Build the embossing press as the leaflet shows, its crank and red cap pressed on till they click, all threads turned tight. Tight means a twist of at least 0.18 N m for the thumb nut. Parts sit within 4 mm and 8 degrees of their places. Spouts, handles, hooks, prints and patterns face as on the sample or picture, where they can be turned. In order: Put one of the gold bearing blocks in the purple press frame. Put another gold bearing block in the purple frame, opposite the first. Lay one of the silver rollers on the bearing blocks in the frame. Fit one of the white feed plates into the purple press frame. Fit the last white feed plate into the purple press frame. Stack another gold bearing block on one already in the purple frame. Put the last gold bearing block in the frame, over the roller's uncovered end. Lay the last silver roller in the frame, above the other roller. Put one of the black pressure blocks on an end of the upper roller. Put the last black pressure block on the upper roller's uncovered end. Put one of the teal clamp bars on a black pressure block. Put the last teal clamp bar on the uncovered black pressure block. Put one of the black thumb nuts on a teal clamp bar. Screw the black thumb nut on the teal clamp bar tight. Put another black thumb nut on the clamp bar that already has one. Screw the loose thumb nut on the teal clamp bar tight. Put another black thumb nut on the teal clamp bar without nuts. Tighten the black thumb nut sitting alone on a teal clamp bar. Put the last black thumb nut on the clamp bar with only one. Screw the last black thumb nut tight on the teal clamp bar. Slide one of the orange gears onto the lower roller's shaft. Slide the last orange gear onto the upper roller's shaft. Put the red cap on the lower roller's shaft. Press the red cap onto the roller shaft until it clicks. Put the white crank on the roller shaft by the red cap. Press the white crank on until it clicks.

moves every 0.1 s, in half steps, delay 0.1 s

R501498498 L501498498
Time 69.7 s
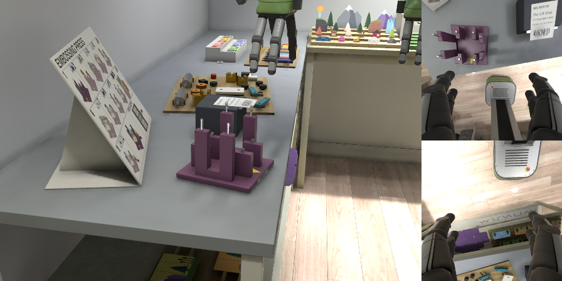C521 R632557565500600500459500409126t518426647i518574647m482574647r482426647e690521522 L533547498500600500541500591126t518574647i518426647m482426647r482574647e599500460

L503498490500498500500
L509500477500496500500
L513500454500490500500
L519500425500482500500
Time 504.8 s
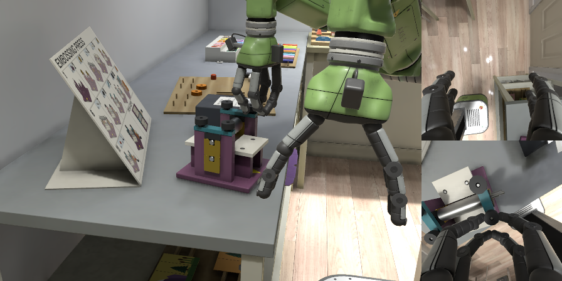C521 R525571490500600500570500571020t517482646i518518646m482505646r482494646e582526538 L535562376487597479404493528126t518574647i518426647m482426647r482574647e582534448

Rt500499500i500501500m500501500r500499500
Rt500499499i500501499m500501499r500499499
Rt500498499i500501499m500502499r500498499
Rt501492500i500506500m500511500r500489500
Ri500507500m500516501r500486501
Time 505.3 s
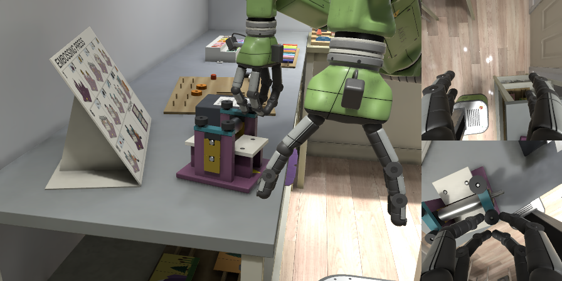C521 R525571489500600500571500570026t517479645i518521646m482508645r482491645e582526538 L535562376487597479404493528126t518574647i518426647m482426647r482574647e582534448

Rt501496501i500504500r500487501
Rt501501501i500500501
Rt501503500i500497500
Rt500503500i500498500
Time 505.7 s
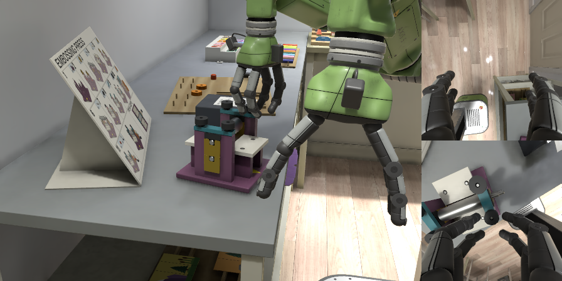C521 R525571490500600500571500570035t518474647i518526647m482522647r482478646e582526538 L535562376487597479404493528126t518574647i518426647m482426647r482574647e582534448

Rm500501500
hold
hold
R502484504t500494500i500506500m500506500r500494500
R500470507502500501500t500493500m500507500r500493500
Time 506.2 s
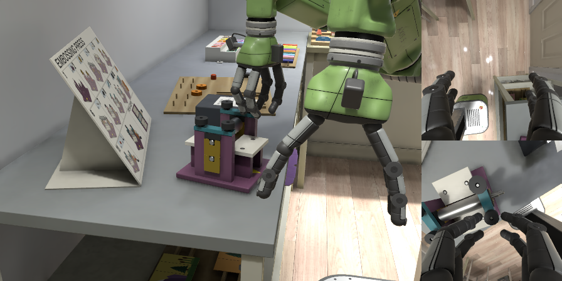C521 R525570490500600500571500570033t518476646i518525646m482524647r482476646e582525538 L535562376487597479404493528126t518574647i518426647m482426647r482574647e582534448

R496462526505504503500
R490460548510506503500
R483466571514508504500
R472478588520510505500
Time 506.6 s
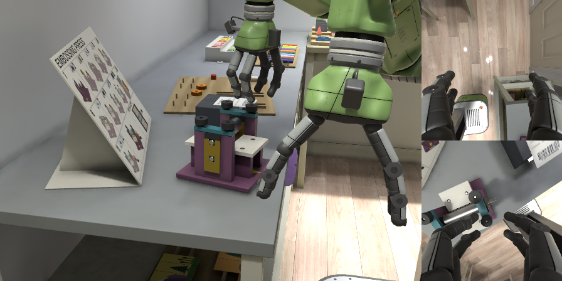C521 R521561502497600509575496566044t518470646i518530646m482530647r482470646e582519541 L535562376487597479404493528126t518574647i518426647m482426647r482574647e582534448

R464486595522510506500
R458486596521510508500
R462490598521510508500
R472496600523510509500
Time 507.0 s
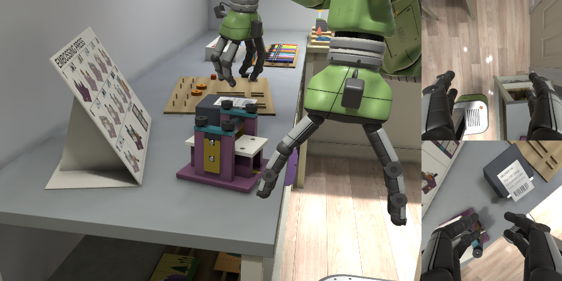C521 R513559520494597522579491561044t518470646i518530646m482530647r482470646e581516546 L535562376487597479404493528126t518574647i518426647m482426647r482574647e582534448

R486504601523510509500
R494508604522510511500
R491510604522510511500
R485510603522510511500
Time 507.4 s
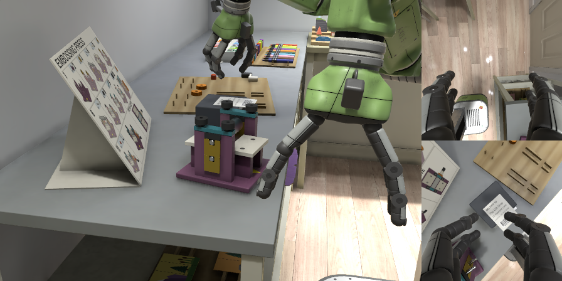C521 R509560543489592537584489553044t518470646i518530646m482530647r482470646e583523552 L535562376487597479404493528126t518574647i518426647m482426647r482574647e582534448

R480510603522510511500
R477510600522510511500
R476510598521510512500
R477510600521510512500
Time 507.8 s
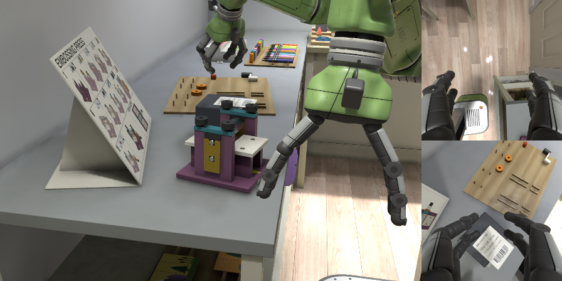C521 R503563568485583553589488543044t518470646i518530646m482530647r482470646e584529557 L535562376487597479404493528126t518574647i518426647m482426647r482574647e582534448

R477510600521508512500
R475512599521508512500
R476516598520508514500
R477522596520508514500
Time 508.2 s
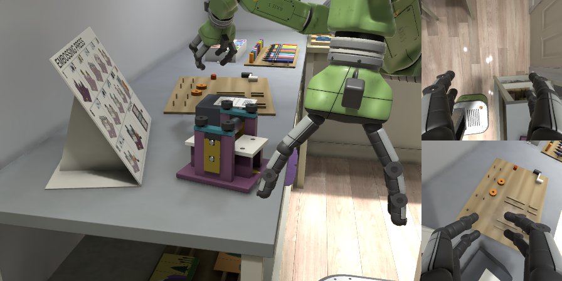C521 R498565587482575564593490537044t518470646i518530646m482530647r482470646e583535562 L535562376487597479404493528126t518574647i518426647m482426647r482574647e582534448

R478534592518506513500
R477542589518506513500
R477548589518506513500
R480550588517504515500
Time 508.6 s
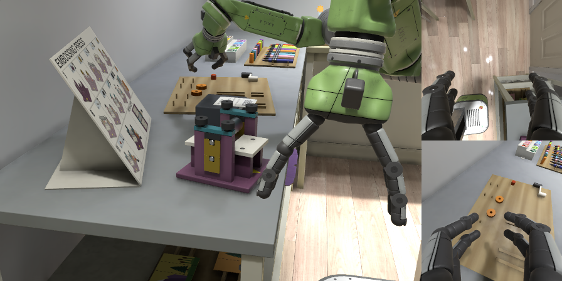C521 R493573607481564575595494530044t518470646i518530646m482530647r482470646e581543567 L535562376487597479404493528126t518574647i518426647m482426647r482574647e582534448

R480548584517504515500
R482544576515504514500
R488532556510502511500
R492520533508500507500
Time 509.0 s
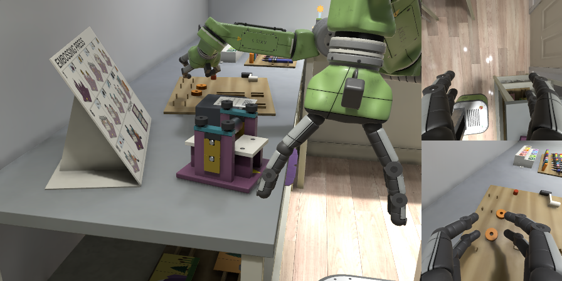C521 R488583624478553582596499527044t518470646i518530646m482530647r482470646e579548570 L535562376487597479404493528126t518574647i518426647m482426647r482574647e582534448

R496508514
R500502504
hold
hold
R503506502e497488501
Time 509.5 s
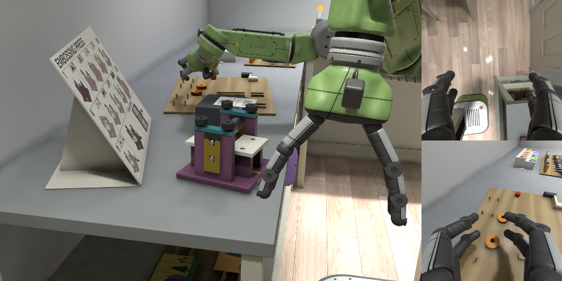C521 R488583625477552582596500527044t518470646i518530646m482530647r482470646e579549571 L535562376487597479404493528126t518574647i518426647m482426647r482574647e582534448

R503516502e497490501
R503528502499500502500e497504501 Le500496500
R503540502
R502538501
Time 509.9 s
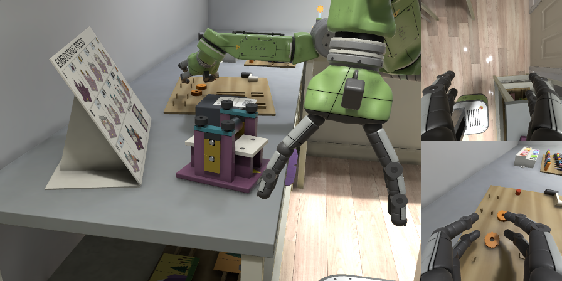C521 R488588625477552582596500527044t518470646i518530646m482530647r482470646e579549571 L535562376487597479404493528126t518574647i518426647m482426647r482574647e582533448

R502534501
R502524501
R502512501
R502504501
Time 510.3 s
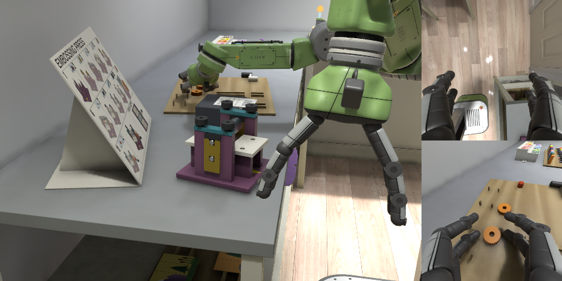C521 R488595625477552582596500527044t518470646i518530646m482530647r482470646e578550571 L535562376487597479404493528126t518574647i518426647m482426647r482574647e582533448

hold
hold
hold
Rm500491500r500508500
hold
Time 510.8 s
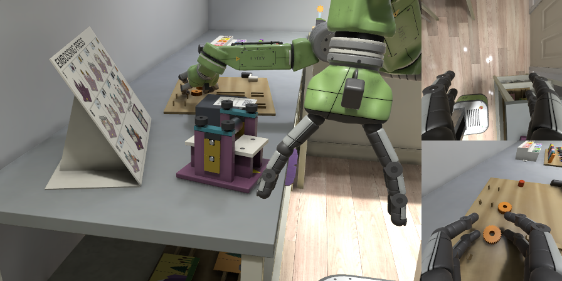C521 R488595625477552582596501527044t518470646i518530646m482527647r482473646e578551571 L535562376487597479404493528126t518574647i518426647m482426647r482574647e582533448

Rr500508500
hold
Rm500496499r500505500
Rm500494499r500507500
Rm500492498r500508499
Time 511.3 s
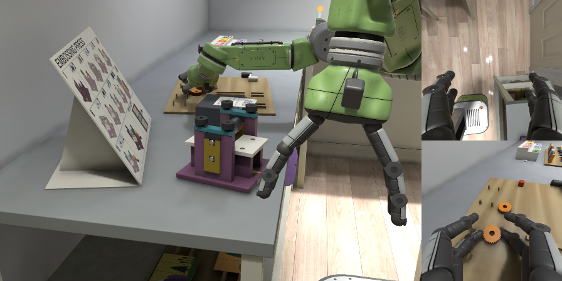C521 R488595625477552582596501527044t518470646i518530646m482524647r482477647e578551571 L535562376487597479404493528126t518574647i518426647m482426647r482574647e582533448

Rm500490497r500509498
Rm500488497r500510497
hold
hold
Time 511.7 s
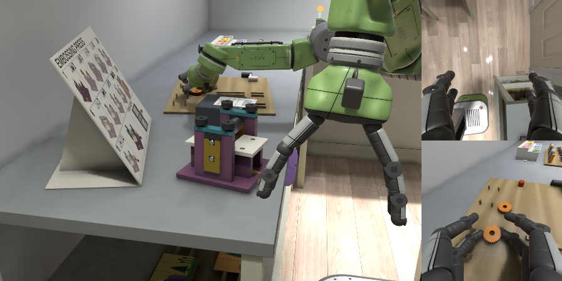C521 R488595625477552582596501527044t518470646i518530646m482523647r482478648e579551571 L535562376487597479404493528126t518574647i518426647m482426647r482574647e582533448

R503484502e497482501
R503466499e500478500
R506444490496500502500e508484498
R512432477490500505500
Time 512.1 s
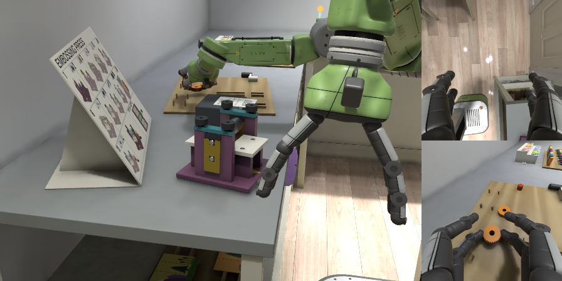C521 R488589624477553581596501527044t518470646i518530646m482522647r482478648e580548571 L535562376487597479404493528126t518574647i518426647m482426647r482574647e582532448

R518428455482500510500
R525436436475500515500
R529442422471500517500
R529448417468500518500
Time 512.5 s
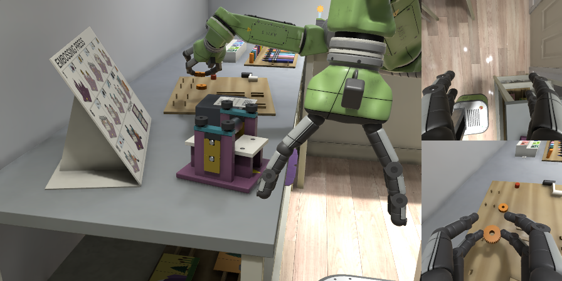C521 R493575611470563571595516526044t518470646i518530646m482522647r482478648e588545569 L535562376487597479404493528126t518574647i518426647m482426647r482574647e582532448

R528452414466500517500
R530456415465502516500
R530462415466502514500
R530468415466504514500
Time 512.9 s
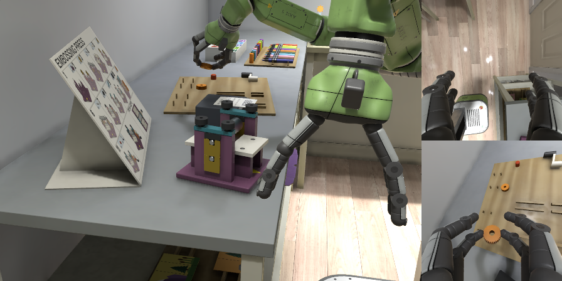C521 R498565592461575554592534520044t518470646i518530646m482522647r482478648e596543567 L535562376487597479404493528126t518574647i518426647m482426647r482574647e582532448

R530476415464504513500e522502495
R530484415463504511500e519506495
R528488414462504510500
R528488414462504510500
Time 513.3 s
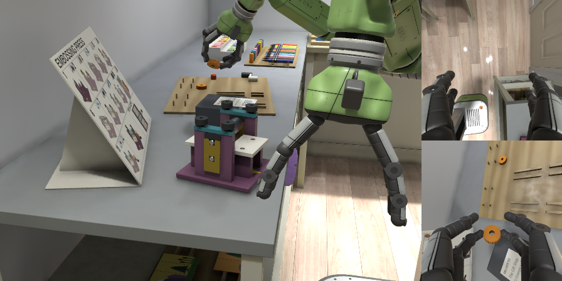C521 R504562572455583534589546506044t518470646i518530646m482522647r482478648e600544565 L535562376487597479404493528126t518574647i518426647m482426647r482574647e582532448

R530490415463504508500
R532490416463504508500
R530490415462504505500
R530490415460504504500
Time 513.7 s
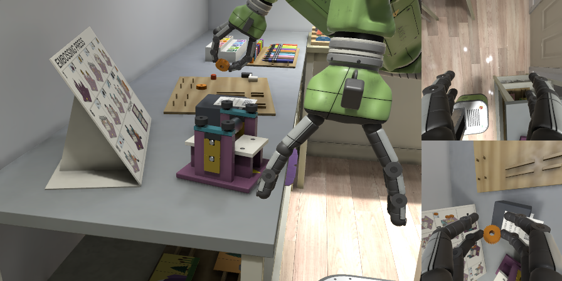C521 R510559553451586512586550490044t518470646i518530646m482522647r482478648e604545565 L535562376487597479404493528126t518574647i518426647m482426647r482574647e582532448

R530490415461506502500
R530490415461506502500
R530494415462504501500
R530500415461504500500
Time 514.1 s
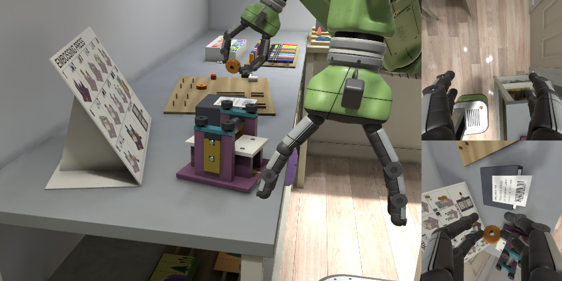C521 R517557531449585487584546471044t518470646i518530646m482522647r482478648e606549564 L535562376487597479404493528126t518574647i518426647m482426647r482574647e582532448

R529506417462504498500
R526510422464502497500
R521520438471502499500
R517534456478502498500
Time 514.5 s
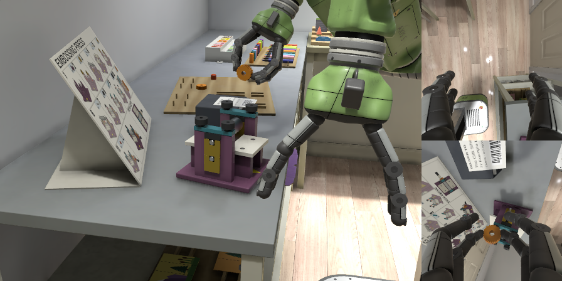C521 R522561515450581469584536459044t518470646i518530646m482522647r482478648e609554564 L535562376487597479404493528126t518574647i518426647m482426647r482574647e582532448

R511544478
R503552495496500500500
R502556501
R502556501
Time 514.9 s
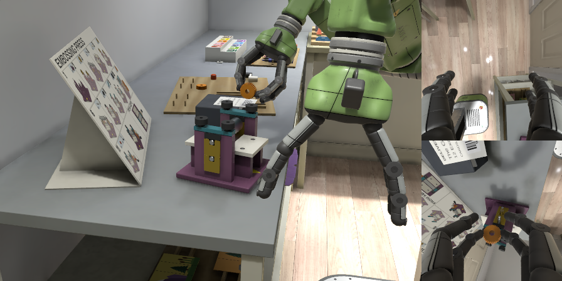C521 R523571513450580466584534458044t518470646i518530646m482522647r482478648e613559566 L535562376487597479404493528126t518574647i518426647m482426647r482574647e582532448

R502556501
R503556502
R503554502e522506511
R502550504
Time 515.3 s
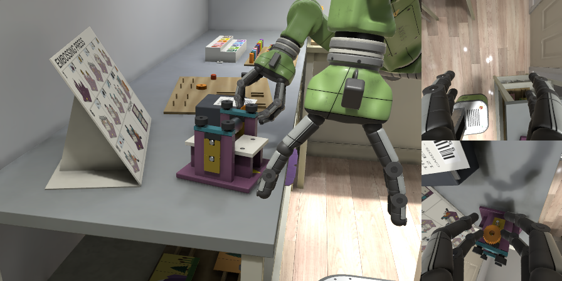C521 R523583513450580466584534458044t518470646i518530646m482522647r482478648e617562568 L535562376487597479404493528126t518574647i518426647m482426647r482574647e582532448

R503538502
R502524501
R502512501
hold
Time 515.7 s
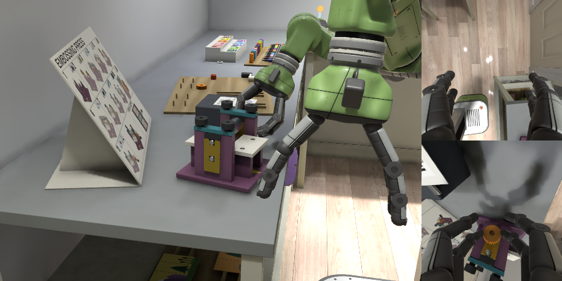C521 R523590513450580466584534458044t518470646i518530646m482522647r482478648e619563569 L535562376487597479404493528126t518574647i518426647m482426647r482574647e582532448

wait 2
R503500499
R500504496
R498504492
R496502488
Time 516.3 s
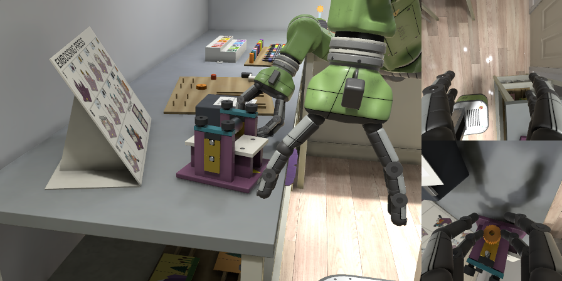C521 R523590513450580466584534458044t518470646i518530646m482522647r482478648e618563569 L535562376487597479404493528126t518574647i518426647m482426647r482574647e582532448

R494500487
R496498488
R496498491
R497498493
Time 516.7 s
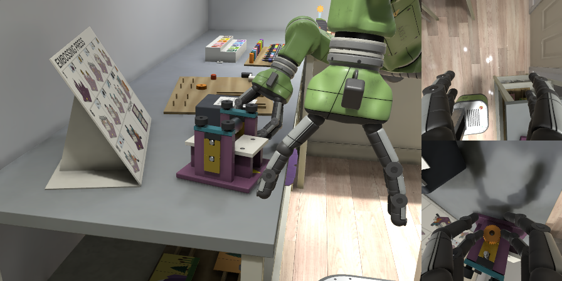C521 R521591509450580466584534458044t518470646i518530646m482522647r482478648e616563568 L535562376487597479404493528126t518574647i518426647m482426647r482574647e582532448

hold
hold
hold
R501500498
R500500496
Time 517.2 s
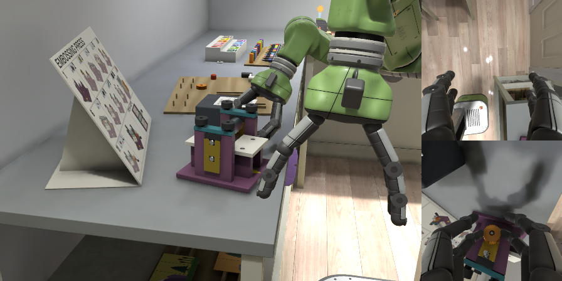C521 R521590509450580466584534458044t518470646i518530646m482522647r482478648e616563567 L535562376487597479404493528126t518574647i518426647m482426647r482574647e582532448

R496498491
R496498488
R496500488
R496498491
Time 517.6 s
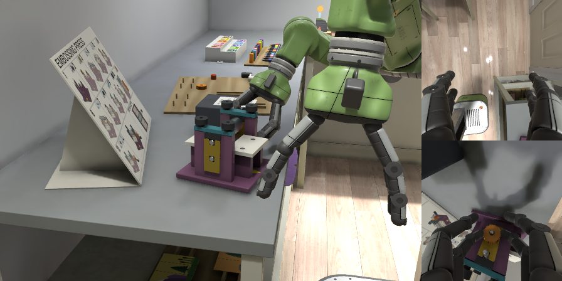C521 R520591506450580466584534458044t518470646i518530646m482522647r482478648e614563566 L535562376487597479404493528126t518574647i518426647m482426647r482574647e582532448

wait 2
R502498501
hold
Rt500499500i500501500m500508500r500493500
Rr500491500
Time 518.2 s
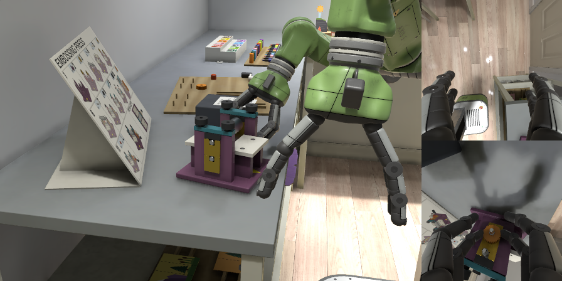C521 R519590505450580466584534458044t518470646i518530646m482522647r482477648e613563566 L535562376487597479404493528126t518574647i518426647m482426647r482574647e582532448

hold
Rm500508499r500493499
Rm500503499r500498499
hold
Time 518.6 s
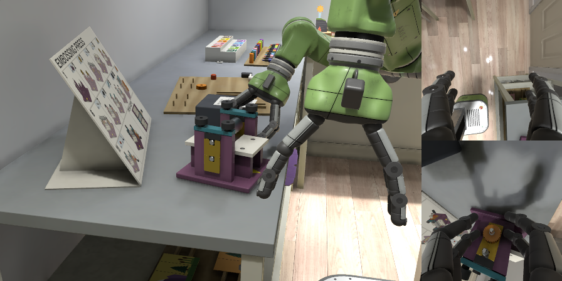C521 R519590505450580466584534458046t518469646i518531646m482532647r482468647e613563566 L535562376487597479404493528126t518574647i518426647m482426647r482574647e582532448

Rm500499500r500501500
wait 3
R504500505t500502500i500497500m500497500r500504499
R506496509t500506499i500491498m500492498r500509498
R508480514t500502500i500497500m500497500r500503500
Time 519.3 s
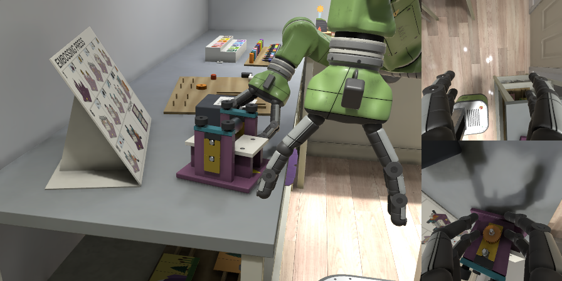C521 R520590506450580466584534458041t518471646i518528646m482529646r482472646e614563566 L535562376487597479404493528126t518574647i518426647m482426647r482574647e582532448

R508460514t500499500i500502500m500502500r500497500
R506436509i500505501m500504501r500495501
R502414504
R501404503
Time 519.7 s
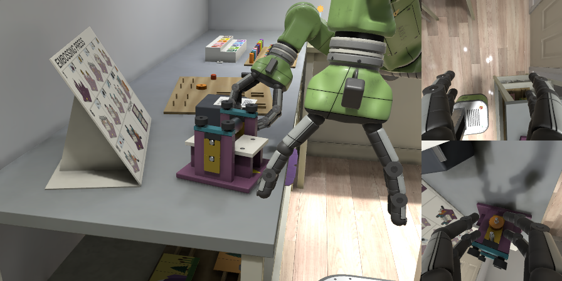C521 R521577508450580466584535458043t518470646i518529646m482530646r482470646e612561565 L535562376487597479404493528126t518574647i518426647m482426647r482574647e582532448

R501406505501500498500
R499420521507498500500
R493438543515498502500
R488460567525496506500
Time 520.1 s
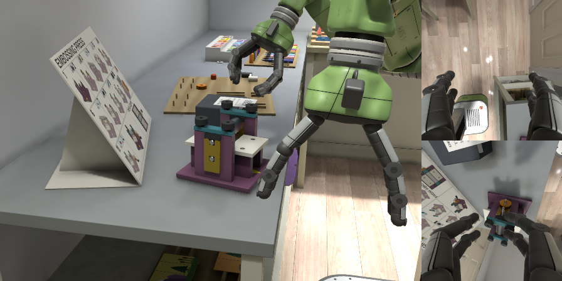C521 R520560513450581470584537461044t518470646i518530646m482530646r482470647e606554562 L535562376487597479404493528126t518574647i518426647m482426647r482574647e582532448

R482480587531494507500
R482492596534494506500
R482498599535494505500
R481504601537494504500
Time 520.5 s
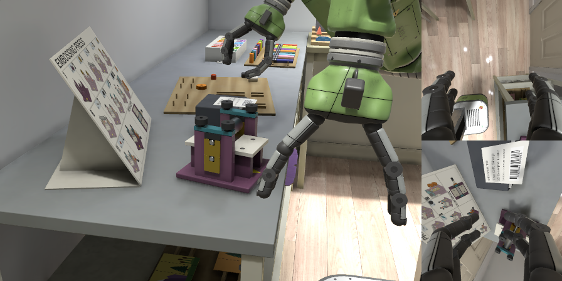C521 R515557536447584489584550478044t518470646i518530646m482530646r482470647e606550564 L535562376487597479404493528126t518574647i518426647m482426647r482574647e582532448

R480508600538494502500
R480510600537494501500
R481508601537492501500e505488510 Le500502500
R481508601538492499500
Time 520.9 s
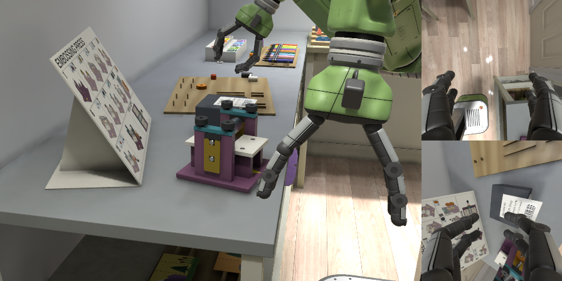C521 R510559555447584507584554494044t518470646i518530646m482530646r482470647e606548566 L535562376487597479404493528126t518574647i518426647m482426647r482574647e582532448

R481510601536494498500
R480510600537494497500
R480510600537494497500
R480508600538496495500
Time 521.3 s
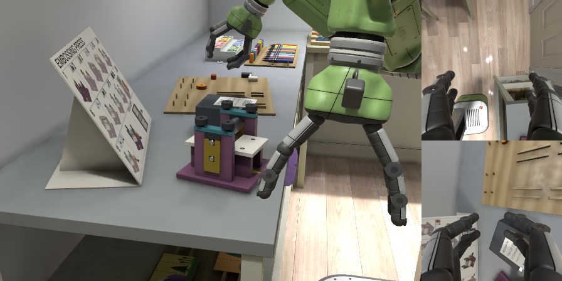C521 R505561577448581526585550513044t518470646i518530646m482530646r482470647e605548568 L535562376487597479404493528126t518574647i518426647m482426647r482574647e582532448

R481508601536496494500
R481510601535494493500
R480514600536494491500
R480520600536496491500
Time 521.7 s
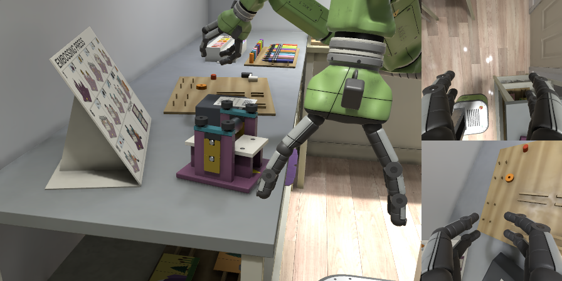C521 R501563599452575545587539529044t518470646i518530646m482530646r482470647e601548570 L535562376487597479404493528126t518574647i518426647m482426647r482574647e582532448

R481528598534496490500
R480536595532496489500
R481542594533498487500
R482548592533498487500
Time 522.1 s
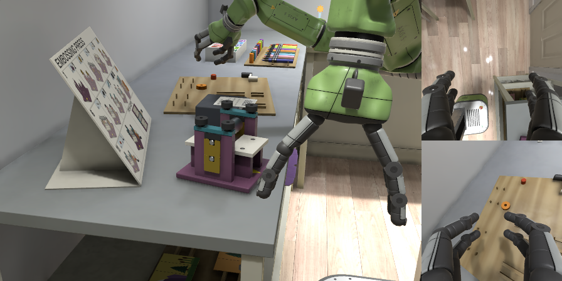C521 R496570621457566561590522538044t518470646i518530646m482530646r482470647e596550573 L535562376487597479404493528126t518574647i518426647m482426647r482574647e582532448

R480550591531498488500
R482552585528498489500
R484548577526498488500
R489536554520500491500
